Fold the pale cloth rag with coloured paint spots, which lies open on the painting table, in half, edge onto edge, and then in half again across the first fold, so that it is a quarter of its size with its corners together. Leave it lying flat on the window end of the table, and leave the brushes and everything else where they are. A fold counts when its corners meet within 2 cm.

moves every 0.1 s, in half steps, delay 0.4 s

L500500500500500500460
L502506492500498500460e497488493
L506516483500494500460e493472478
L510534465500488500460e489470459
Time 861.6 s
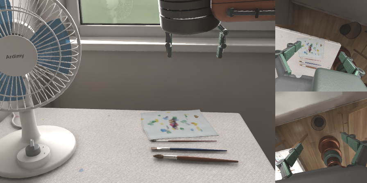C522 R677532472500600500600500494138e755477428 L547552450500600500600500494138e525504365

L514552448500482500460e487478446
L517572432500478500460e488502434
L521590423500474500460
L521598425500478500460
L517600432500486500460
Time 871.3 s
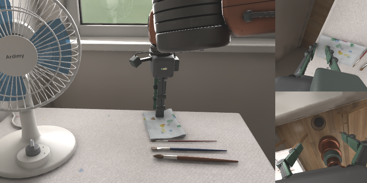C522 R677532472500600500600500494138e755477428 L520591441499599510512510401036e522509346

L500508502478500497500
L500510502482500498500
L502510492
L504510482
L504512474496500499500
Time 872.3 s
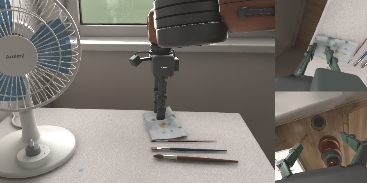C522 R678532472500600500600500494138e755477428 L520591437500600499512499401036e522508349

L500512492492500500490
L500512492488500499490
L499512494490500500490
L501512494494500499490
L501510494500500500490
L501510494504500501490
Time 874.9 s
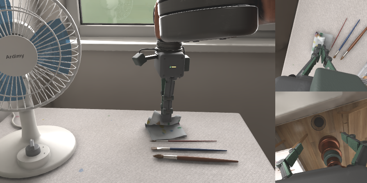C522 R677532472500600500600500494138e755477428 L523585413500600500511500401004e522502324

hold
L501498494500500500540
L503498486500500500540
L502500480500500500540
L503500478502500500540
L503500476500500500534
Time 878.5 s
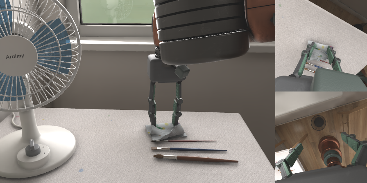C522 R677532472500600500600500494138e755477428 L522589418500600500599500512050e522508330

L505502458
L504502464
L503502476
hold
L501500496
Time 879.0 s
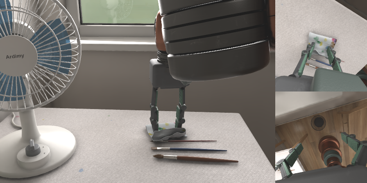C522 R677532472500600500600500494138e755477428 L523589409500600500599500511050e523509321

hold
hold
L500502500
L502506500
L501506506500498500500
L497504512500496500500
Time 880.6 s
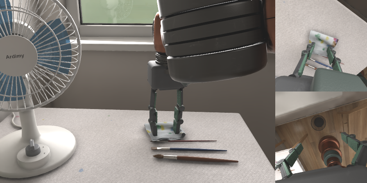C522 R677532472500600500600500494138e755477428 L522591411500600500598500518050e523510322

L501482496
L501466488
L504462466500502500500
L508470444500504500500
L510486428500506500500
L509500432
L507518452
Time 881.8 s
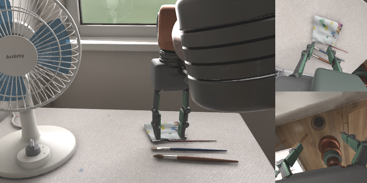C522 R677532472500600500600500494138e755477428 L524587397500600500599500515050e527511308

L498500516
L499500514
L500500510
hold
hold
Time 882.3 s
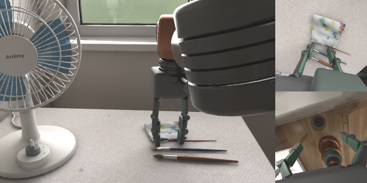C522 R677532472500600500600500494138e755477428 L524591399500600500599500515050e526512310

hold
L502482500500504500500
L503466505500506500500
L505462524500506500500
L505472540
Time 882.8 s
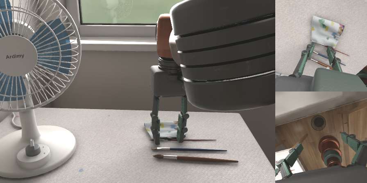C522 R677532472500600500600500494138e755477428 L523591400500600500599500515050e526512311

L504496546
L500516535
L502532519
L500534508
L502524502e499500504
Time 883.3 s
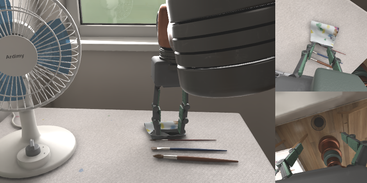C522 R677532472500600500600500494138e755477428 L524586405500600500599500512050e524510316

L500510502
L502490502
L500476508
L497466530
L495466550
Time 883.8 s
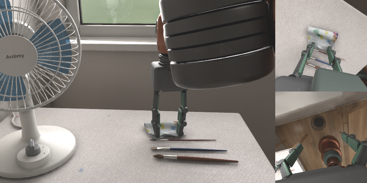C522 R677532472500600500600500494138e755477428 L524591408500600500599500512050e524511319

L491482568
L491504570
L493526552
L497538530
L499530512
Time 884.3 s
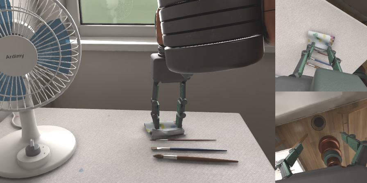C522 R678532472500600500600500494138e755477428 L524586415500600500599500512050e522507326

L501518504
hold
L501510496
hold
hold
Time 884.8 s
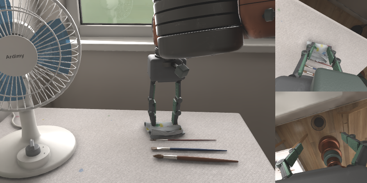C522 R677532472500600500600500494138e755477428 L523590423499600500599501512050e522508334

hold
hold
L501480496500500500530
L501454496
L502420492
L503398486
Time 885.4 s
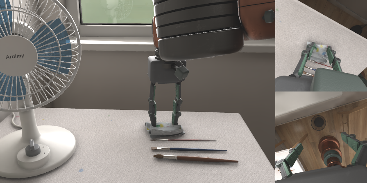C522 R678532472500600500600500494138e755477428 L523591423500600500599500512050e522508334

L503388476
L505392470
L505406470
L504426474
L502454482
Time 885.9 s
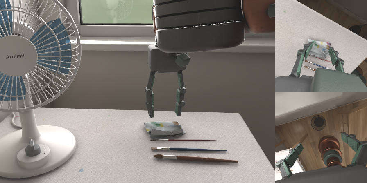C522 R677532472500600500600500494138e755477428 L523578421500600501599500512075e522504330

hold
hold
hold
hold
L499524506500500500473
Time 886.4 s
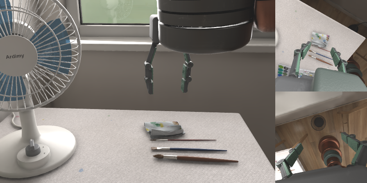C522 R677532472500600500600500494138e755477428 L523562416500600501599500512080e522503326

L497550512
L494584517
L493600521
L494602519
L495594515e500514520
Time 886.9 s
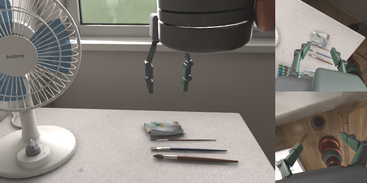C522 R677532472500600500600500494138e755477428 L523563416500600500599500512078e522502326

L496578507
L498560500
L503538486
L504518472
L506504464
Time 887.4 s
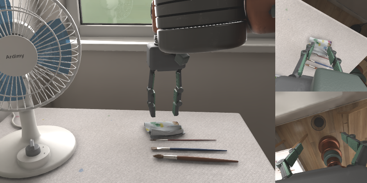C522 R677532472500600500600500494138e755477428 L522585420500600499599500512053e522505332

L505498460
L507496461
L505498460
L506500462
L504504466
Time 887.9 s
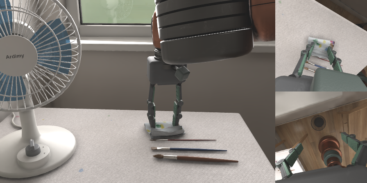C522 R677532472500600500600500494138e755477428 L522589415500600500599500512053e522508326

L503502476
hold
hold
hold
hold
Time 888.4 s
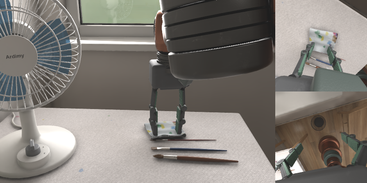C522 R677532472500600500600500494138e755477428 L523590408500600501599500512053e524509319

L502502500
L502504502
L499504506
L498502510500496500500
L497500512
L497500512500494500500
L497500512500494500500
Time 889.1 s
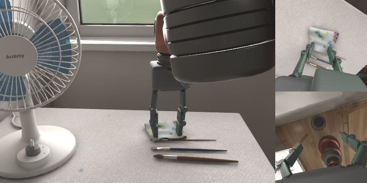C522 R677532472500600500600500494138e755477428 L523590407500600500599500512053e524509319

L498500510
hold
hold
hold
hold
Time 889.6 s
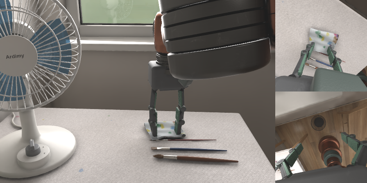C522 R677532472500600500600500494138e755477428 L523590410500600500599500515053e523509321

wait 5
L500502500
L500506500
hold
hold
hold
L500484500
L500462500
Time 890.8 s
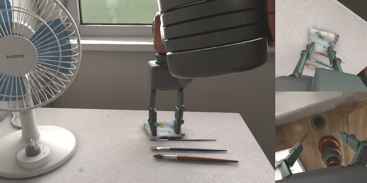C522 R677532472500600500600500494138e755477428 L522591410500600500599500516053e523509322

L500428500
L500400500
L500384500
L500382500
L502396500
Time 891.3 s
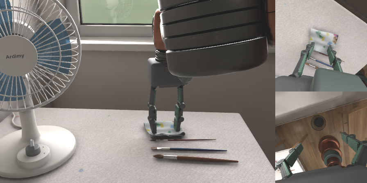C522 R677532472500600500600500494138e755478428 L522587411500600500599500516053e523508321

L502416498
L502448498
hold
hold
hold
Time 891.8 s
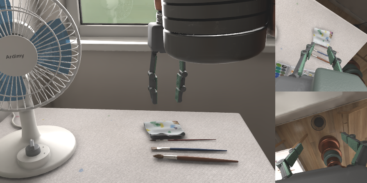C522 R677532472500600500600500494138e755477428 L522563410500600501599500516053e523503320

hold
hold
hold
hold
hold
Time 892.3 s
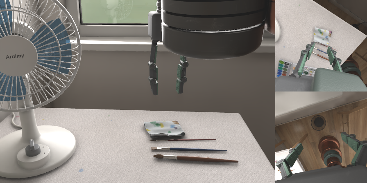C522 R677532472500600500600500494138e755478428 L522560410500600500599500516053e523502321

hold
hold
hold
hold
hold
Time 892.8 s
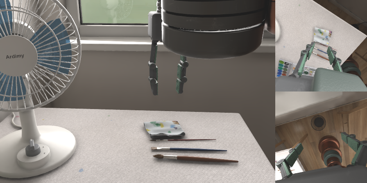C522 R677532472500600500600500494138e755477428 L522560410500600500599500516053e523502321

done
